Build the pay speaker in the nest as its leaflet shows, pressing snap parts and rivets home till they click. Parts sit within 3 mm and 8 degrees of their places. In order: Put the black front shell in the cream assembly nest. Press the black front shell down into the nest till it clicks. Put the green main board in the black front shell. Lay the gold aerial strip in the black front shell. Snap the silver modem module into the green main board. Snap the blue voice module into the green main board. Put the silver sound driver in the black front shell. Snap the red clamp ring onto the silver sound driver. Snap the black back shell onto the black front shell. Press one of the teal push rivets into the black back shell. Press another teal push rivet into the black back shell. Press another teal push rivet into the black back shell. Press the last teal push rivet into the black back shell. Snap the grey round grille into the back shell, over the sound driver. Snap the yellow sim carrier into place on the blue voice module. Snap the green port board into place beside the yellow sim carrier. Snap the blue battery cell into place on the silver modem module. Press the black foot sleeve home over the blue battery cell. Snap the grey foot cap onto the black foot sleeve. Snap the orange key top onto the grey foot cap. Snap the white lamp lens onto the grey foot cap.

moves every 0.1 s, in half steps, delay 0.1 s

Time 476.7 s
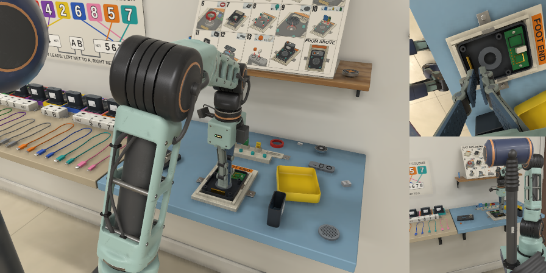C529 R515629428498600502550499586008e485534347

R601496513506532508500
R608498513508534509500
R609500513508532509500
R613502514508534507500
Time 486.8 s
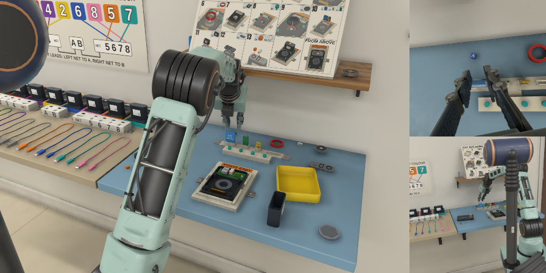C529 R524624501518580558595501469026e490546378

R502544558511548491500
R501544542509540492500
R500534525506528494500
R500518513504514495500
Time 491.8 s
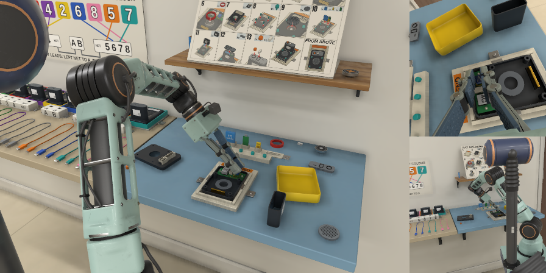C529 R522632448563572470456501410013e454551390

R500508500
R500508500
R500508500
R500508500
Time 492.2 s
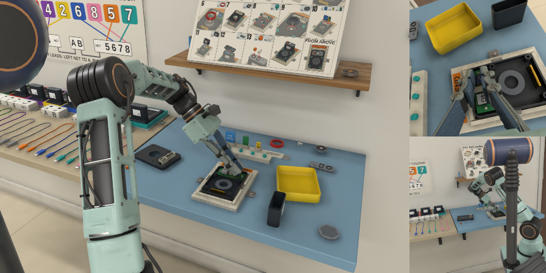C529 R522633448563572470456501410013e453552390

R500510500
R500514500
R500518500
R500522500
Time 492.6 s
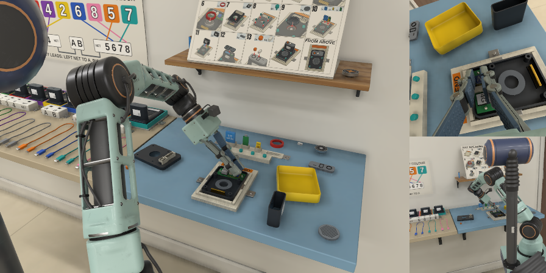C529 R522633448563571470456501410013e453552391

R500524500
R500502500
hold
hold
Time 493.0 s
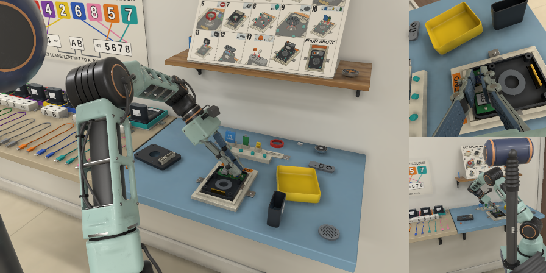C529 R522634448563571470456501410013e453552391

hold
hold
hold
R500502500500500500510
R500502500500500500505
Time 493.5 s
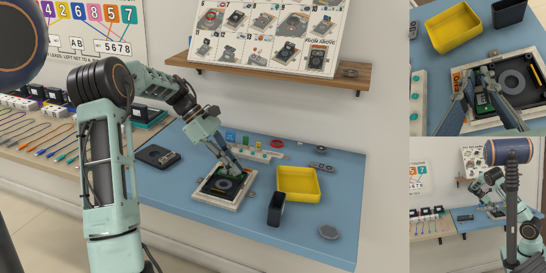C529 R521634448563572470456501410013e453552390

hold
hold
hold
hold
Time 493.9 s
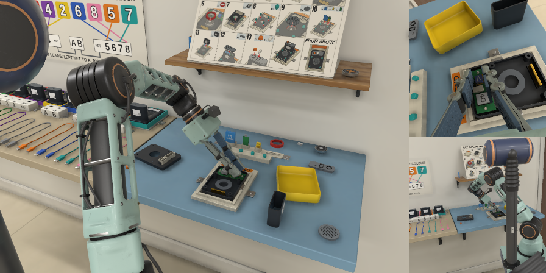C529 R521634448563572470456501410018e453552390

R503488499500496500500
R506466500500488500500
R525450508500478500500
R554448520500466500500
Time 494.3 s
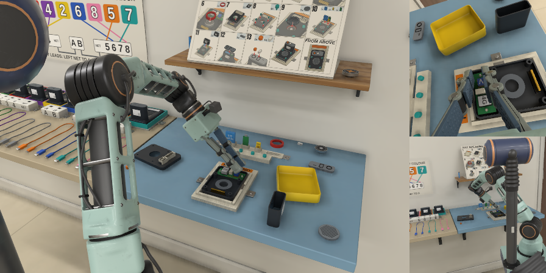C529 R523629449565572474462501408018e454550388

R585462528500456500500
R604480535500450500500
R613492540500448500500
R616500543503446499500
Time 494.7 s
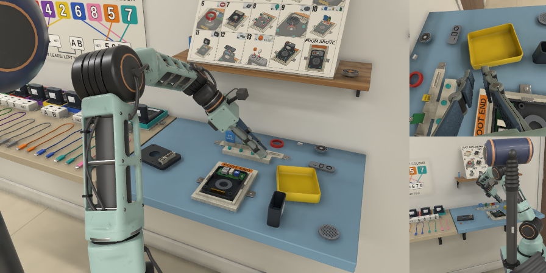C529 R542622455569572496494499400018e460545381

R616508543503444499500
R615516540502444501500
R613524546502444501500
R609534553503444499500
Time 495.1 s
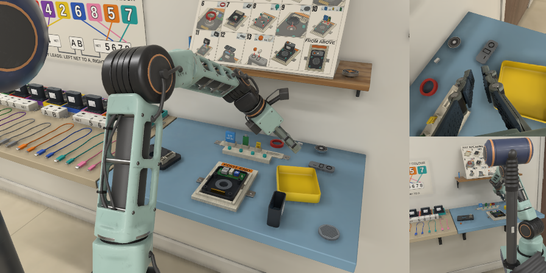C529 R567625464565572523534499406018e473543379

R600538561503446499500
R588532565503450499500
R572524562504458499500
R554518554504466501500
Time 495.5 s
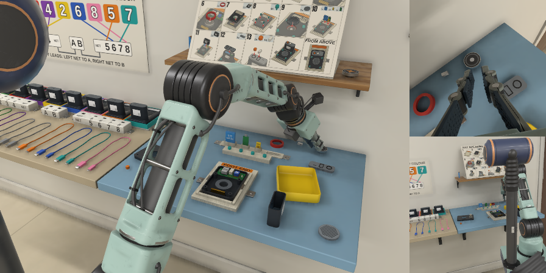C529 R588632477552572545567498425018e497550380

R532508536504478501500
R514504515502490501500
hold
hold
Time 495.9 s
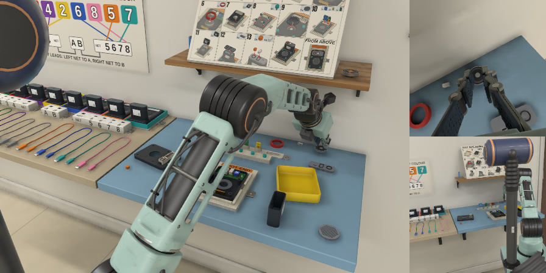C529 R594634483545572552576499435018e511557379

R500500500
R499500502502500501530
R501502503
R501504503
R501504504
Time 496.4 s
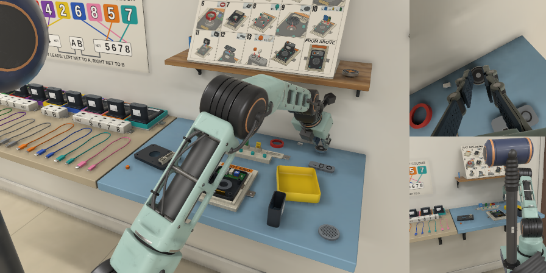C529 R594634483545572553576500435026e512557379

R501504504
R501504503501500498500
R503508505
R508518509
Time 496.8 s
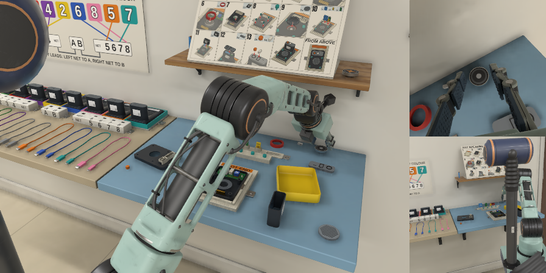C529 R594635484545572553576500435048e512558380

R509520509
R506514506
R501504503502500501500
hold
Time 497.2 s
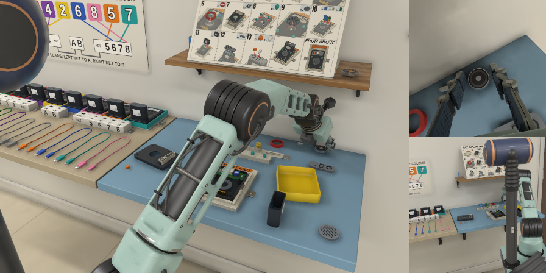C529 R596638485546572553576500435048e513561381

hold
hold
R500500500500500500476
hold
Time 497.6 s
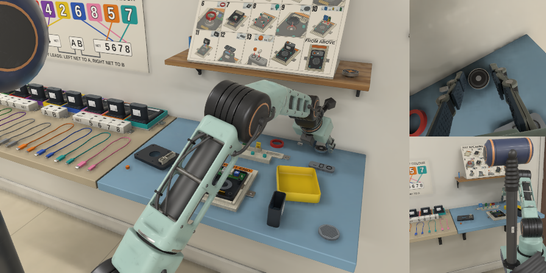C529 R596639486545571553576500435048e514561381

hold
hold
hold
hold
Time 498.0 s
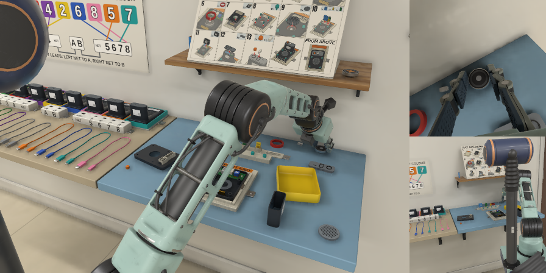C529 R596639486545571553576500435038e514561381

R496488499500502500500
R489468494500506500500
R468454483500512500500
R441454468498520499500
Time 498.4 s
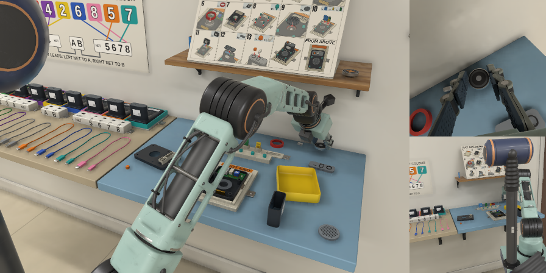C529 R594634485547571552574501433038e511559381

R418462454498524499500
R403474443500526500500
R397488436500528500500
R391496434497530501500
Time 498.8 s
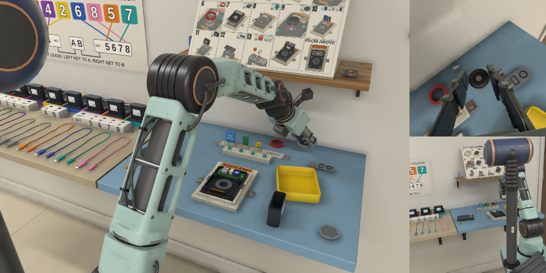C529 R575627474556570544561501421038e491546378

R389500434497530501500
R391502434497530501500
R391502434497530501500
R394500437498530499500
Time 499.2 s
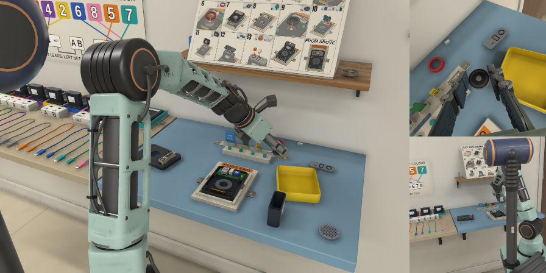C529 R551626460563571532543502410038e468539371

R392502437498530499500
R391504436496528501500
R396508438496528501500
R405512443498526499500e477496482
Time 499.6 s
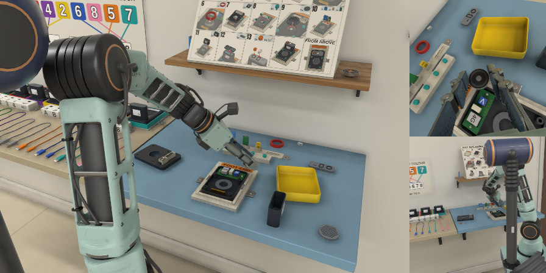C529 R528627447569571518524502403038e460535360

R421518453498522499500
R441520463497518501500
R461518477497512501500
hold
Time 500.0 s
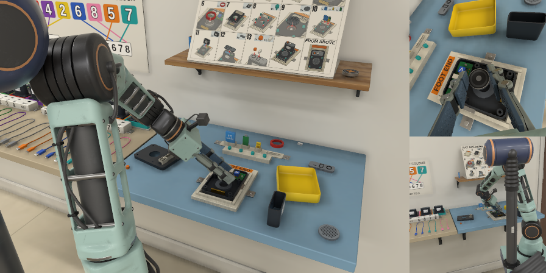C529 R512630437571570507509501400038e456535357

R496502499
hold
R500500500
hold
R500502500
R499506502502502501500
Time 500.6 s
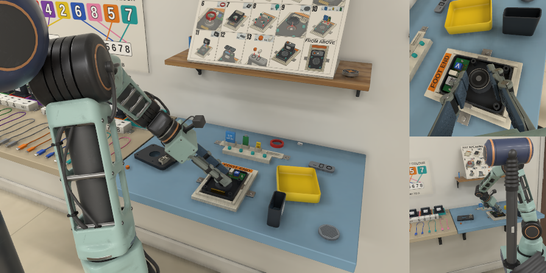C529 R511631437571571506508501400038e455535358

R499510502
R500510500500500500500
R500510500
R500510500
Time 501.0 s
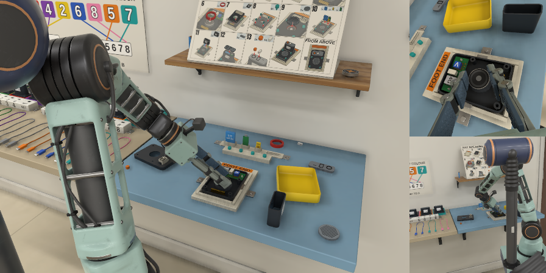C529 R511633437571571506507502400038e454535359

R500508500
R500508500
R500510500
R500500500
